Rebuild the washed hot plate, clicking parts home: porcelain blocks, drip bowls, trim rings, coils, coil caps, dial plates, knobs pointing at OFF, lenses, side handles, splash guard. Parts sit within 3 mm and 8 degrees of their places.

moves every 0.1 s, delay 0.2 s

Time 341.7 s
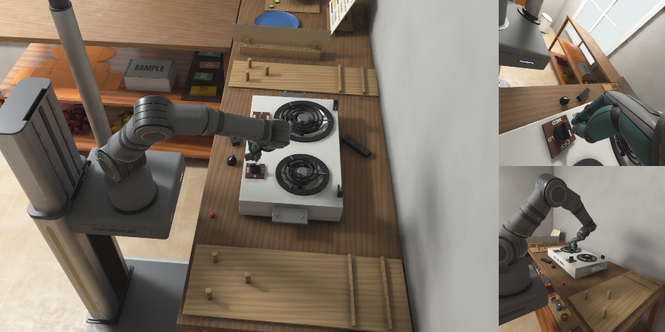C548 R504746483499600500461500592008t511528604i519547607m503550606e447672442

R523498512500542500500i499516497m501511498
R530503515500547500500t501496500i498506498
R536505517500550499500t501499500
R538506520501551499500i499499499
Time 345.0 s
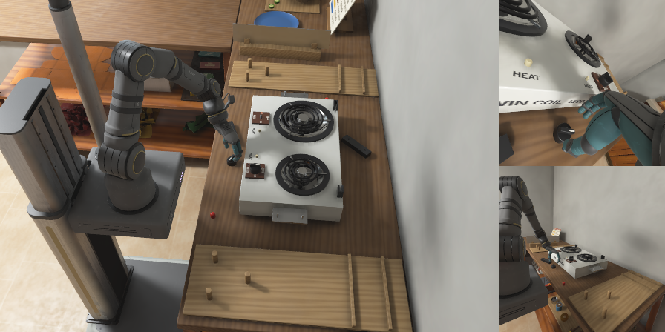C548 R485770510500600500556500417050t512508604i518570605m503570605e428668491

R500520502500501501500
R500521501
R500520500
R500518499500500500500
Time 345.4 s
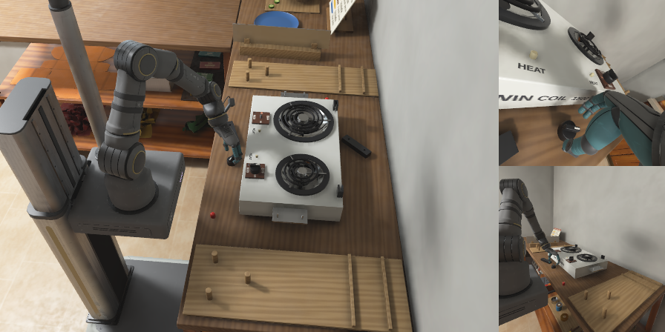C548 R485774511500600500556500417050t512508604i518570605m503570605e429670493

R500512499
hold
hold
hold
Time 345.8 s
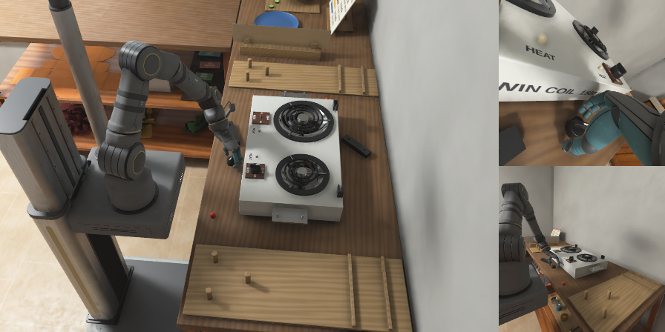C548 R485779511500600500556500417050t512508604i518570605m503570605e431672497

hold
Rt501503500i500497500m500497500
Rt501506500i500495500m500495500
Ri500495500
Rt500505500i500495500m500495500
Rt500504500i500495500m500495500
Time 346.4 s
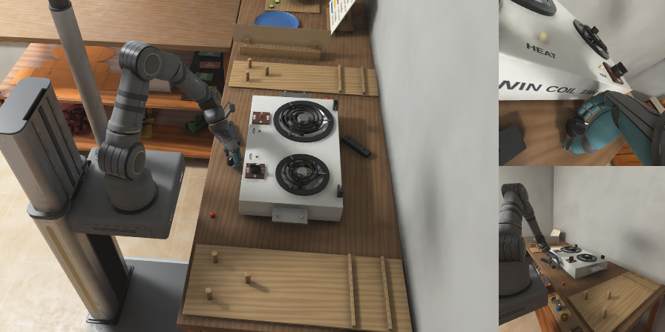C548 R485779511500600500556500417043t513511604i518567605m503567605e431673497

Rt500504500i500495500m500495500
Rt500504500i500495500m500495500
Rt500504500i500495500m500495500
Rt500504500i500496500m500496500
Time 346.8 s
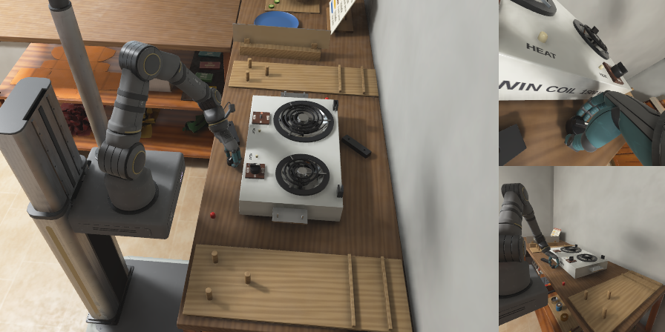C548 R485779511500600500556500417032t513516604i518560605m503561605e431673497

Rt500499500i500495500m500495500
Rt500503500i500499500m500499500
Rt500509498i500496499m500499499
Rt501516497i500494498m500498499
hold
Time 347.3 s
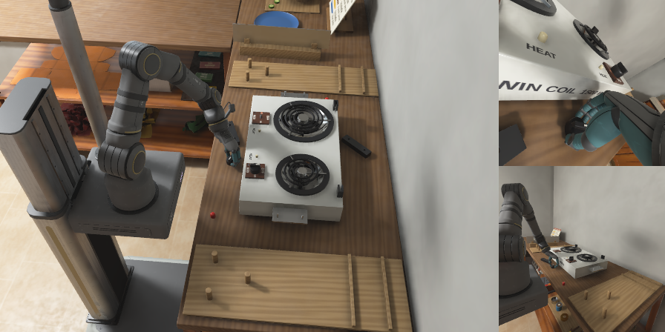C548 R485779511500600500556500417028t513517605i518557605m503558605e431673497

Rt501514497i499491498m500494499
R500495499m500494498
R500489499
R501477499
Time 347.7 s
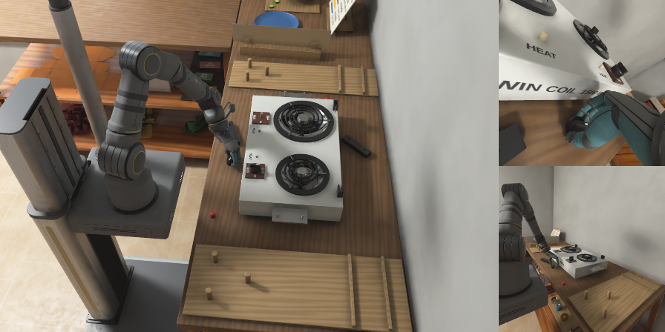C548 R485779511500600500556500417026t513520604i518557605m503558605e431673497

R503465499
R509451502
R519442504500498500500
R536444501500492500500
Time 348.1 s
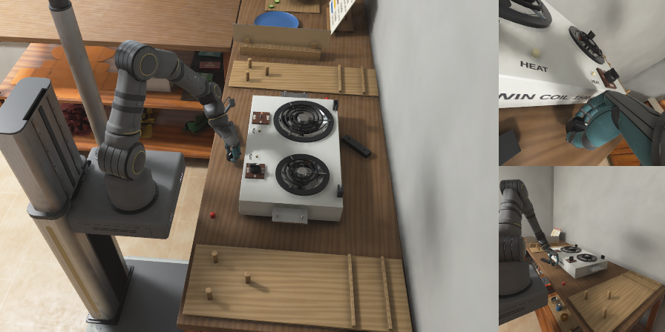C548 R486770511500600500556500417026t513519604i517557605m503558605e429669492

R554453494500484500500
R566468480500479500500
R573481467500475500500
R572489454500474499500
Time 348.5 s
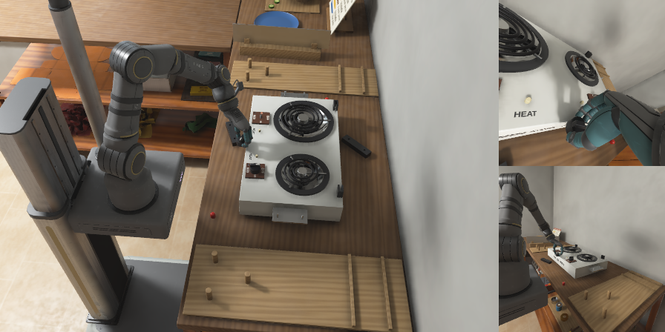C548 R497756511499600500563501423026t513519604i517557605m503558605e429666486

R570493445500473499500
R564495437500472499500
R558495431500471499500
R549495425500470499500
